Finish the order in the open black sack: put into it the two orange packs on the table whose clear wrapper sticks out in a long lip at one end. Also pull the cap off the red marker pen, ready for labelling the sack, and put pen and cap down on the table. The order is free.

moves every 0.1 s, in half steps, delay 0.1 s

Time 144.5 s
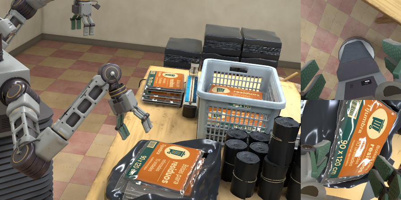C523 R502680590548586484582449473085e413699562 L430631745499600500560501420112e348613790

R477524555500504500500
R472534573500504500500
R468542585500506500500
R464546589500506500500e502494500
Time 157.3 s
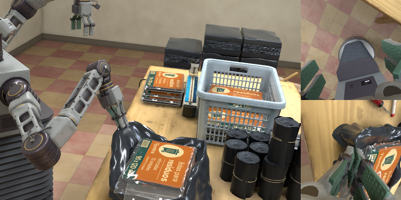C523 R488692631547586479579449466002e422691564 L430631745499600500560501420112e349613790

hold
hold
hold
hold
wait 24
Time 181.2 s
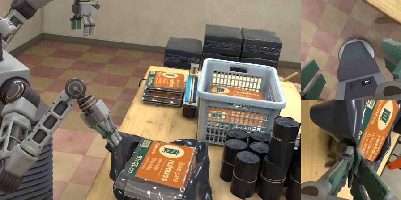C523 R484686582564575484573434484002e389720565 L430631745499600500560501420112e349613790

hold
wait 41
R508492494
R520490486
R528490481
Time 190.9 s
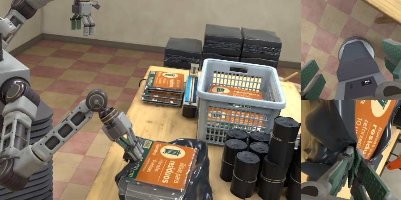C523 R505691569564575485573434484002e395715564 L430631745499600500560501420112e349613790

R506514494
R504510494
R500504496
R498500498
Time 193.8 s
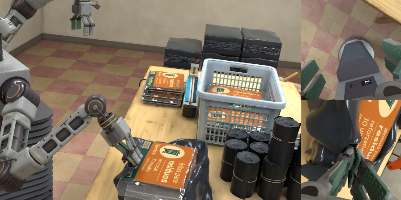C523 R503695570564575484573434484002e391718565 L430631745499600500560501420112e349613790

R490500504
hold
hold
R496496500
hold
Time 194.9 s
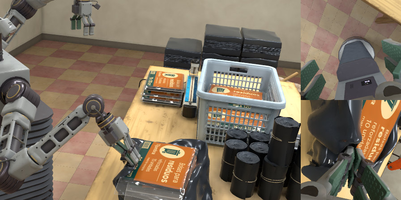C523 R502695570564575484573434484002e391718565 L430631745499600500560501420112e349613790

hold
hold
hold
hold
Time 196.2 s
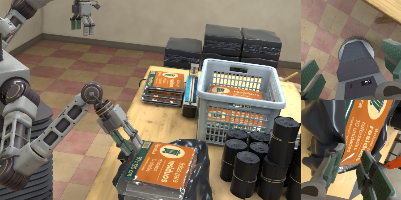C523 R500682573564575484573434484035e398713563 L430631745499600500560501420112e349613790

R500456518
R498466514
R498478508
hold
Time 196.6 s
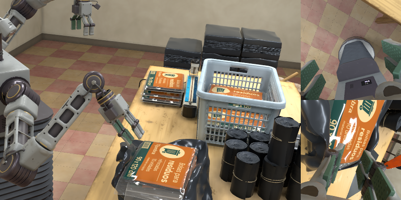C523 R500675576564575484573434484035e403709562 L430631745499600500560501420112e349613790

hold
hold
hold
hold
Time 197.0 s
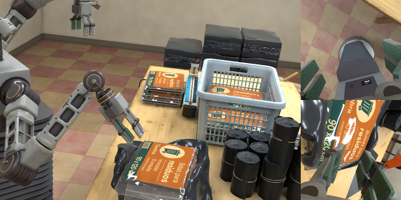C523 R500675576564575484573434484035e403708562 L430631745499600500560501420112e349613790

R498498500
hold
hold
hold
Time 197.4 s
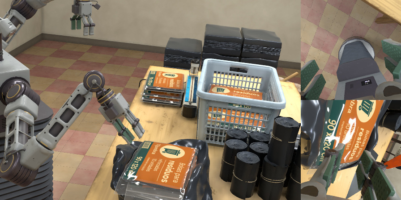C523 R501675576564575484573434484035e403709562 L430631745499600500560501420112e349613790

hold
hold
hold
hold
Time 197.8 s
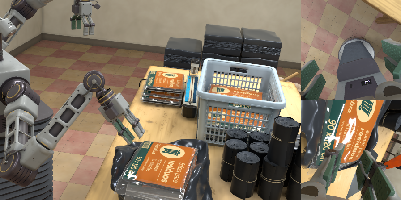C523 R501675576564575484573434484035e403709562 L430631745499600500560501420112e349613790

hold
hold
hold
hold
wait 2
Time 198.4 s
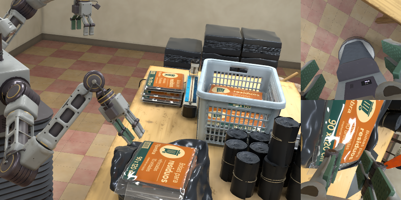C523 R501675576564575484573434484035e403709562 L430631745499600500560501420112e349613790

hold
hold
hold
hold
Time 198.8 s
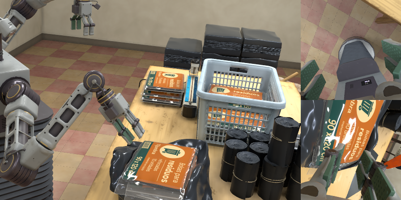C523 R501675576564575484573434484035e403709562 L430631745499600500560501420112e349613790

hold
hold
hold
hold
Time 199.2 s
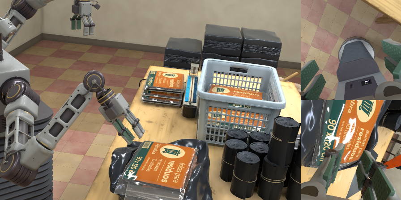C523 R501675576564575484573434484035e403709562 L430631745499600500560501420112e349613790

hold
hold
hold
hold
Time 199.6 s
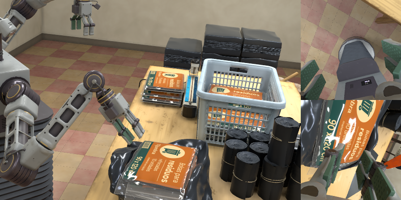C523 R501675576564575484573434484035e403709562 L430631745499600500560501420112e349613790

hold
hold
hold
hold
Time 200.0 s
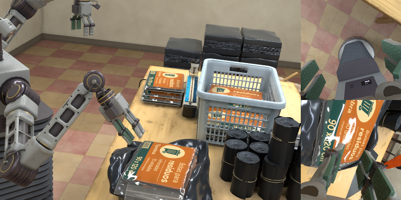C523 R501675576564575484573434484035e403709562 L430631745499600500560501420112e349613790

hold
hold
hold
hold
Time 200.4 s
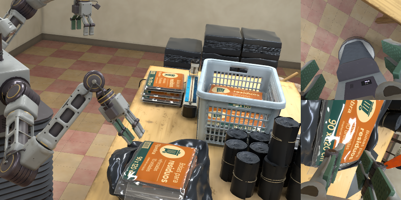C523 R501675576564575484573434484035e403709562 L430631745499600500560501420112e349613790

hold
hold
hold
hold
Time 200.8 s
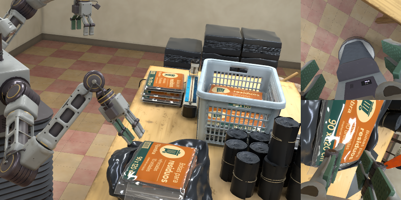C523 R501675576564575484573434484035e403709562 L430631745499600500560501420112e349613790

hold
hold
hold
hold
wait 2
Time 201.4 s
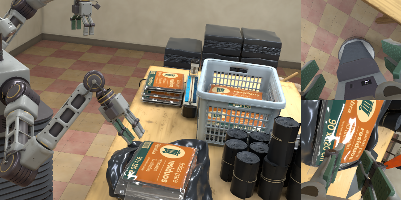C523 R501675576564575484573434484035e403709562 L430631745499600500560501420112e349613790

hold
hold
hold
hold
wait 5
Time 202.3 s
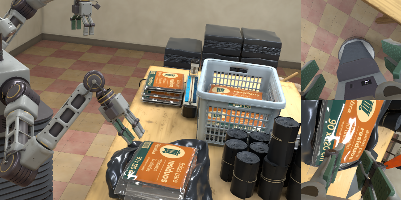C523 R501675576564575484573434484035e403709562 L430631745499600500560501420112e349613790

hold
hold
hold
hold
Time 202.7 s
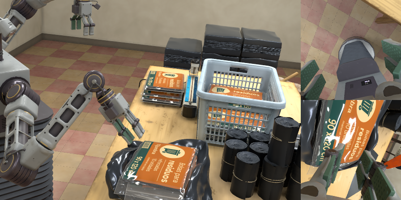C523 R501675576564575484573434484035e403709562 L430631745499600500560501420112e349613790

hold
hold
hold
hold
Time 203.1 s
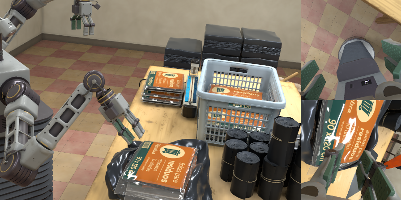C523 R501675576564575484573434484035e403709562 L430631745499600500560501420112e349613790

hold
hold
hold
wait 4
R488502490502504502540
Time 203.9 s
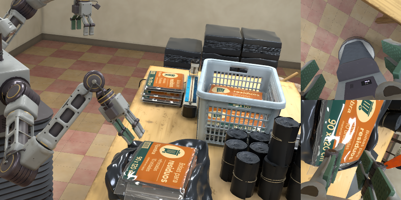C523 R501675576564575484573434484035e403709562 L430631745499600500560501420112e349613790

R475510479502508506500
R463516465502510508500
R455522459504512510500
R449526453504514514500
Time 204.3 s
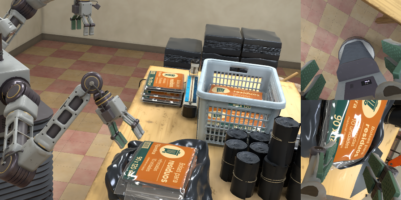C523 R495678570560578482575437479075e399711563 L430631745499600500560501420112e349613790

R447528451504516514500
R449526451504516514500e466508499
R453524457504514512500e468506499
R463516467502510510500
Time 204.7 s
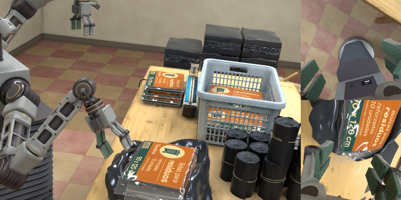C523 R485685560550584479578446468075e392714563 L430631745499600500560501420112e349613790

R473510479502508506500
R486504490
hold
R498496500
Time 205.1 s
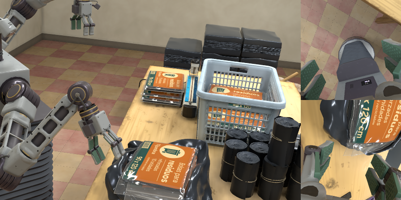C523 R481687556546586478578449464075e390715563 L430631745499600500560501420112e349613790

hold
hold
hold
hold
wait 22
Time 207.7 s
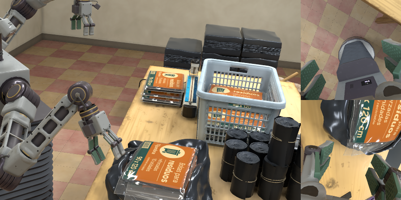C523 R481687556546586478578449464075e390714563 L430631745499600500560501420112e349613790

hold
hold
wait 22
R508494516500498504460
R521492533500494506500e522476491
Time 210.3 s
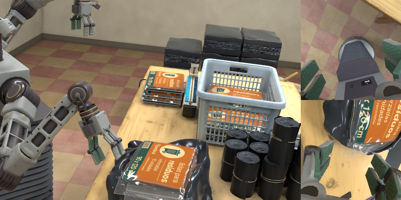C523 R482687557545586478579450464072e391714563 L430631745499600501560501420112e349613790

R535488555500490508500e532460487
R546486569502490510500e544448487
R556482583502488512500e558438489
R560484587502486512500e566438494
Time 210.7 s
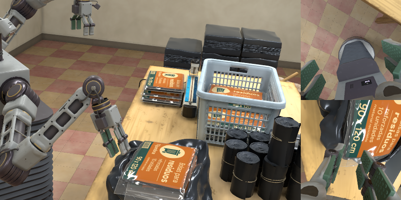C523 R491685571540590482585456469035e400703560 L430631745499600501560501420112e349613790

R562486591502484514500e576440502
R564486588502484514500e580444510
R566488588502484512500e582446518
R568490586502486512500e587450528
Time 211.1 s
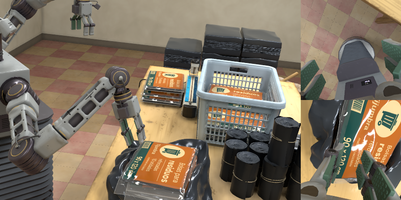C523 R506683589532594488592466479035e416691562 L430631745499600501560501420112e349613790

R568494586502486514500e587462536
R572496586502484514500e587464544
R572500580502484512500e577460546
R574500578502484512500e573448548
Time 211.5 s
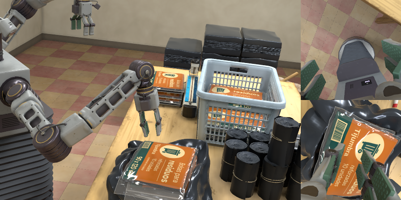C523 R521684607523597492597477489035e435682570 L430631745499600501560501420112e348613790

R574502578502486512500
R576506578502486512500
R576506576504484512500e558428565
R576506574504484512500e556426575
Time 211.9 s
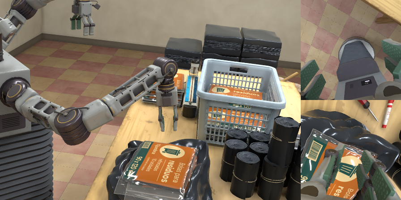C523 R538686623513599495599487499035e449669583 L430631745499600501560501420112e348613790

R574510568502486510500e552428583
R574524568502488510500e552444595
R571538560502488508500e548458599
R569558556502488506500e549470605
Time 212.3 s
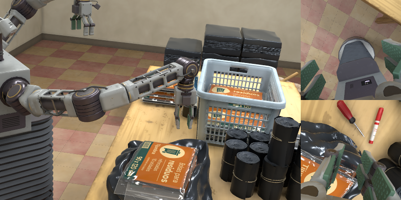C523 R554691637504600498600496508035e460656602 L430631745499600501560501420112e348613790

R561574543502492504500e540486597
R555584531502496502500e536502593
R544588519502496500500e530514581
R534588513e528528567
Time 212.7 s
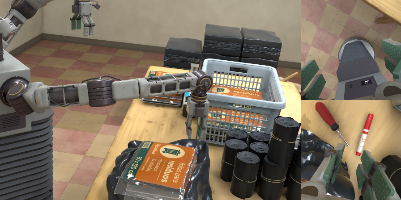C523 R566708644500600499599500512035e467655621 L430631745499600501560501420112e348613790

R522574505e521534545
R512558502e515526534
R506544500e511514532
R502538500e509504538
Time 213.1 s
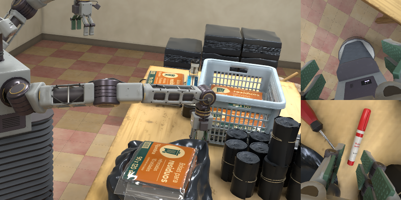C523 R570722645500600499599500513035e470659628 L430631745499600501560501420112e348613790

R500534498e509502540
R500526498e509504536
R498512498
hold
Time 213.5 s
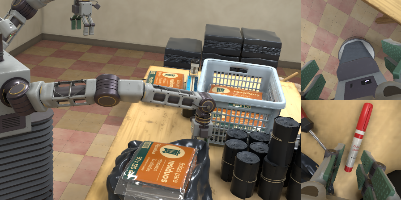C523 R571728645501600499599499513035e470657633 L430631745499600500560501420112e348613790

R494498498500500500500
hold
hold
hold
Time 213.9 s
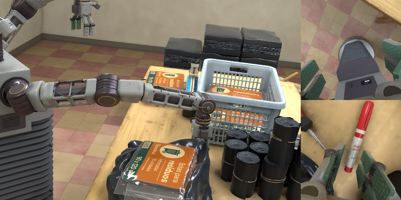C523 R571728645501600499599499513035e470658633 L430631745499600500560501420112e348613790

hold
hold
R492494502
hold
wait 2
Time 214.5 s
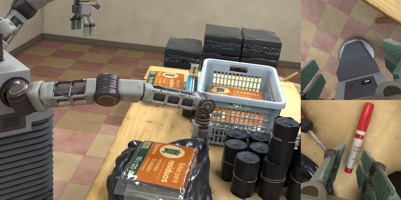C523 R570728645501600499599499513035e470657632 L430631745499600500560501420112e348613790

hold
hold
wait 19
R496498500 L496500500
R496500500 L496502500
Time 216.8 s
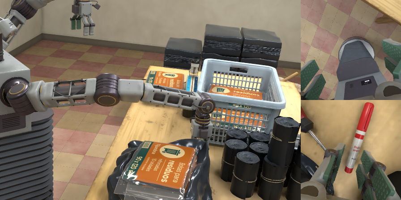C523 R570728645501600499599499513035e470657633 L430631745499600500560501420112e348613790

R494502500 L496504500
R494504500e502518508 L496504500e506510496
R494504498e504522510 L496506500e506514494
R494504500e504524510 L496506500e508514496
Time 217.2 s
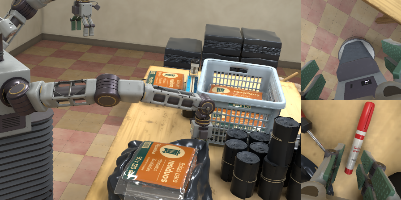C523 R570730645501600499599499513035e470659633 L430632745499600500560501420112e348615790

R496502500e504518508 L498504500e508510498
Re504516508 L496502502e506508498
R494500500 L496502502
L496500500
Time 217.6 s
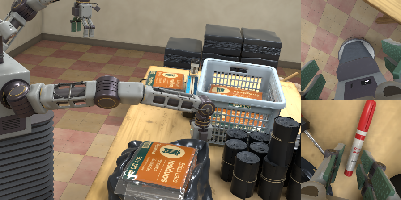C523 R571731645501600499599499513035e470660633 L430634745499600500560501420112e348616790

hold
hold
hold
R496496500500500500465
hold
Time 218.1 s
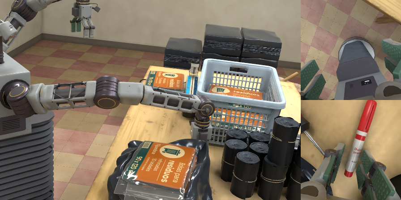C523 R571731645501600499599500513035e470660633 L430634745499600500560501420112e348616790

hold
R494496500
hold
hold
hold
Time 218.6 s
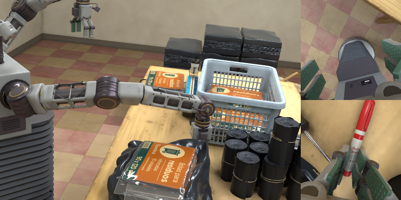C523 R570731645501600499599500513016e470660633 L430634745499600500560501420112e348616790

hold
R492478500 L500502496500502498460
R492456500e500498498 L506508492500504498460e504496488
R490434500 L512512488500508496460e502490482
R488422500 L516514484502510496460e508494482
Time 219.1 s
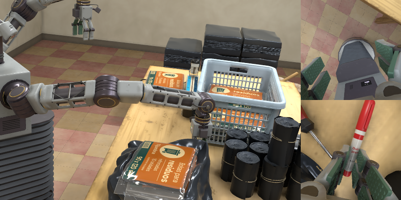C523 R570724645501600499599499513016e469658631 L432636744501600501557500418076e348615788

R484414502 L520520480502512494464
R478416505500498500500 L523524477502512494500
R464424507500496500500e483464472 L525526475502514492500
R450430511500494500500e477462453 L527526473502516492500
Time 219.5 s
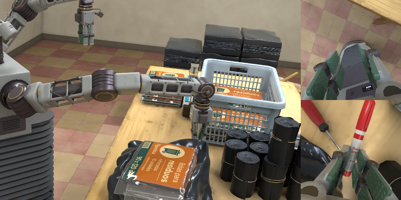C523 R566708646501600499599499514016e466649627 L437641739505600502550499413040e351616786

R438442514500492502500e473472441 L525526473500516492500
R430456516500490502500e472484435 L523524475500514494500
R424466520500488502500e472496431 L525524477502512494500
R415466528500482502500e470498435 L527528473502514492500
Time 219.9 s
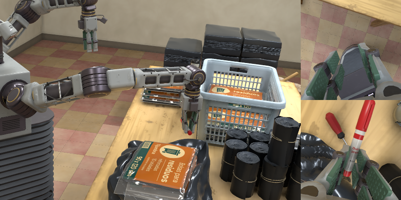C523 R553698650501600499598499521016e458644611 L443647734509600502540498408040e355617785

R407468536500476502500e471496445 L531530469502516490500
R409474546498470502500e477496461 L531532469502518490500
R419480552498464502500 L533532469502518492500
R437490556500462502500 L533532469502518492500
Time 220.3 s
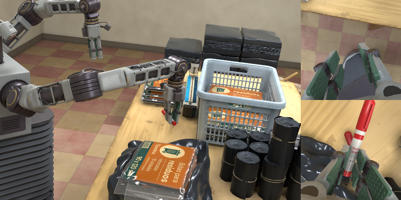C523 R536693659502600498591499541016e453643601 L451654727515599502528497404040e360620782

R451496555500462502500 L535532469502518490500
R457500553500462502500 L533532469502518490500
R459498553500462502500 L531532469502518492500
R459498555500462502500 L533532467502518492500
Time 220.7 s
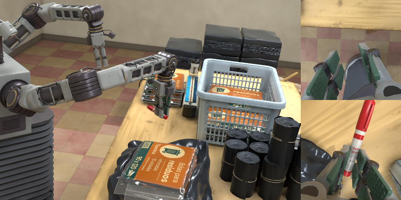C523 R527693670501600498577500564016e452642602 L458661720521598501515498401040e366623780

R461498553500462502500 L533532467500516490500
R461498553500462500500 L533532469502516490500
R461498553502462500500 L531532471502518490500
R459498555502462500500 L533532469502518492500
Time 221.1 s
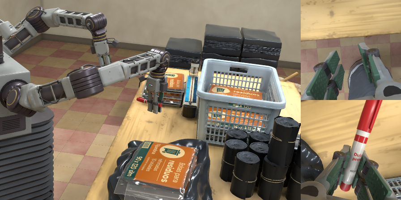C523 R519693681501600499556501583015e453640605 L466669713527596499502498400040e371627776

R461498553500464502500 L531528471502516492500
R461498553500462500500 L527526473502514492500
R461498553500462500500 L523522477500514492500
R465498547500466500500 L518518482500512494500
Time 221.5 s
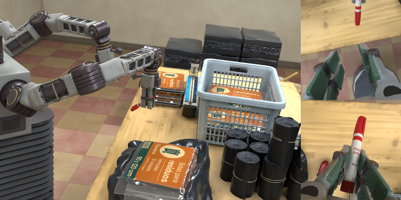C523 R512694692501600499532501595015e454638610 L473675708531595497491499400040e376631773

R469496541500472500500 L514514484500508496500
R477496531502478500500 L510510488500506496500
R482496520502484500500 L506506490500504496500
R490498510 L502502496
